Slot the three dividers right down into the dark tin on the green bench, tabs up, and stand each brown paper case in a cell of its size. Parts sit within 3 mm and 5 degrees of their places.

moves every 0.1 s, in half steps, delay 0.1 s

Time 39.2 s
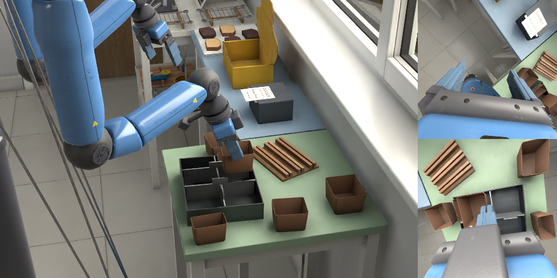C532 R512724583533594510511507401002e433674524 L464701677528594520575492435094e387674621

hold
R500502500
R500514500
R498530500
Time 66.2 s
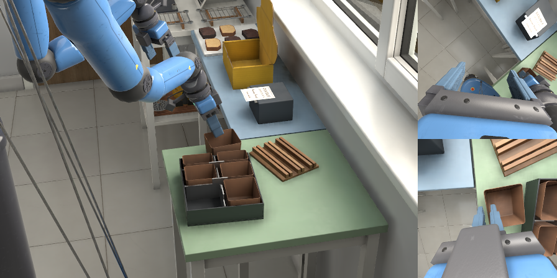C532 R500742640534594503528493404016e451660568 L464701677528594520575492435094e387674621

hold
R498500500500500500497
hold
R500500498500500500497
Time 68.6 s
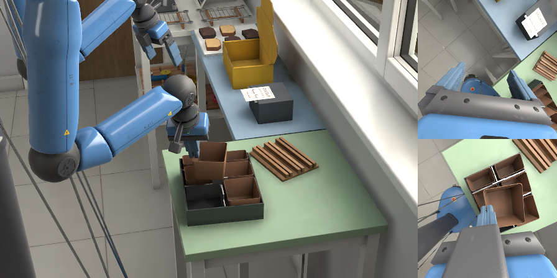C532 R484721581509594534599493492002e417672511 L464701677528594520575492435094e387674621

R483516438498478500500
R490522464
R496516484
hold
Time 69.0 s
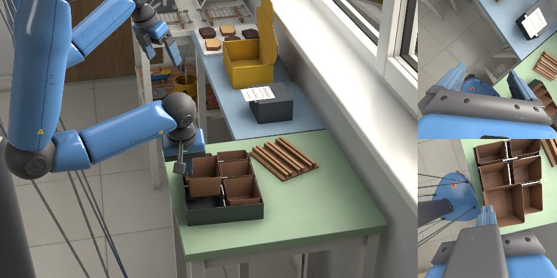C532 R480724567503594534599493510002e407669511 L464701676528594520575492435094e387674621

hold
hold
hold
R502514498
R504532496500498500500
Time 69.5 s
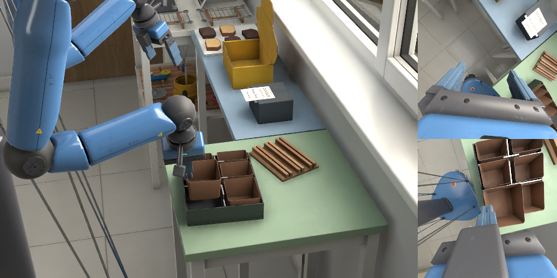C532 R480725566503594534599493510002e407669511 L464701677528594520575492435094e387674621

R502546498
R502554500
R500548500
R500538498
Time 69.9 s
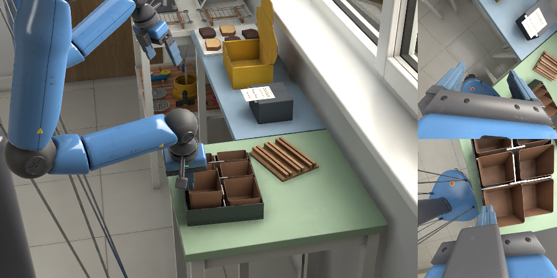C532 R481732566502594534599493511002e408670512 L464701677528594520575492435094e387674621

R500526498
R500514500
R498506500
hold
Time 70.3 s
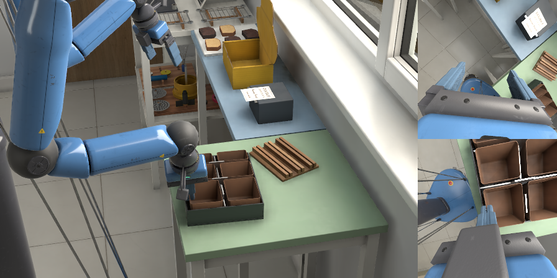C532 R481740566503594534599493511002e408670512 L464701677528594520575492435094e387674621

hold
hold
R500500500500500500514
hold
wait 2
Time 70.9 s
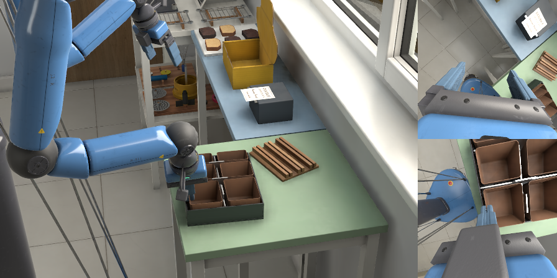C532 R481741566503594534599493511007e408670512 L464701677528594520575492435094e387674621

hold
hold
R500490500
R500472500
R494452494502500498500
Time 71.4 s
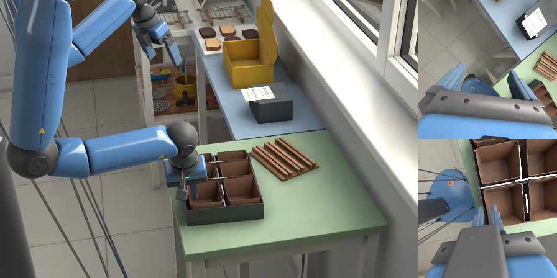C532 R481740566503594534599493511016e408670512 L464701677528594520575492435094e387674621

R482434486
R466432474504500496500
R449440459506500494500
R447452457506500494500
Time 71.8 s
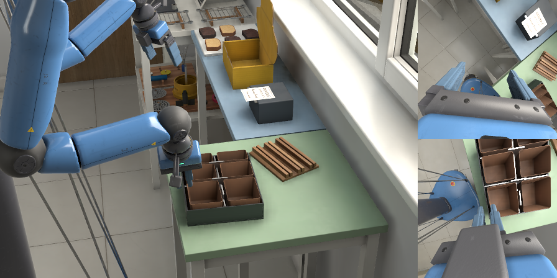C532 R477727563505593536599491511016e401667510 L464701677528594520575492435094e387674621

R456466465
R474482480
R490494492
R500500498500500500500
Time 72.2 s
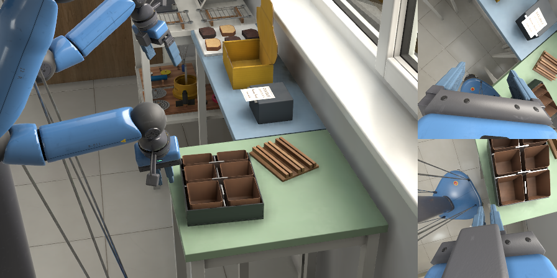C532 R468719555508592538599488510016e387660510 L463701676528594520575492435094e387674621

hold
hold
hold
R498498500500500500540
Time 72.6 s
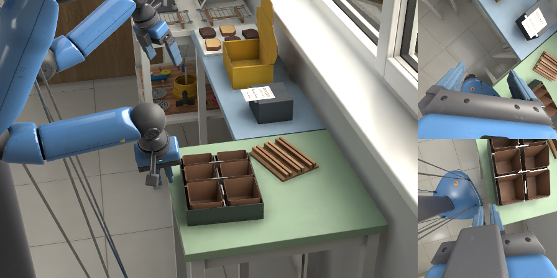C532 R468719555507592538599488510016e386660511 L464701677528594520575492435094e387674621

R500500500500500500540
R500500500500500500540
R500500500500500500540
R500500500500500500540
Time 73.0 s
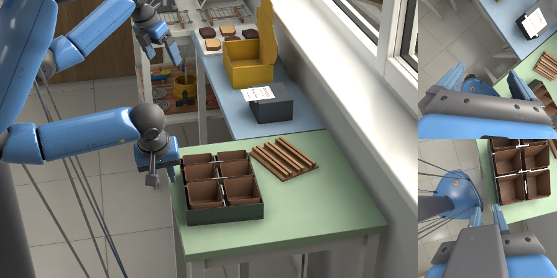C532 R468719555508592538599488510034e386660511 L464701677528594520575492435094e387674621

R500500500500500500540
R500500500500500500531
hold
hold
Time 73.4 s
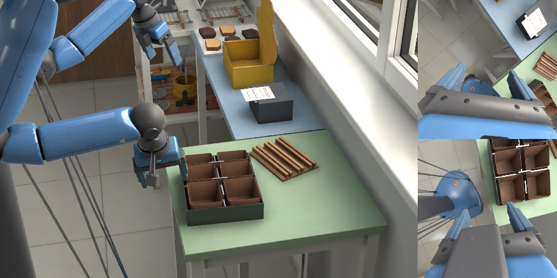C532 R468719555508592538599488510092e386660511 L464701677528594520575492435094e387674621

hold
hold
hold
hold
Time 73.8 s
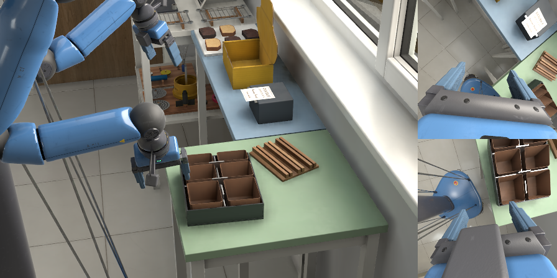C532 R468719555507592538599488510094e386660511 L464701677528594520575492435094e387674621

hold
hold
hold
hold
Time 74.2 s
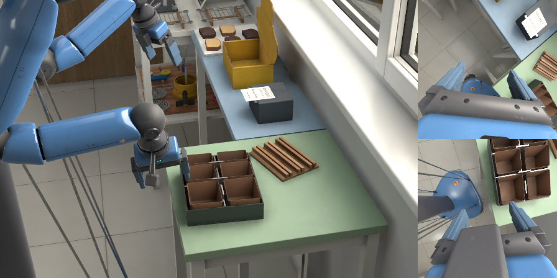C532 R468719555507592538599488510094e386660511 L464701677528594520575492435094e387674621

done
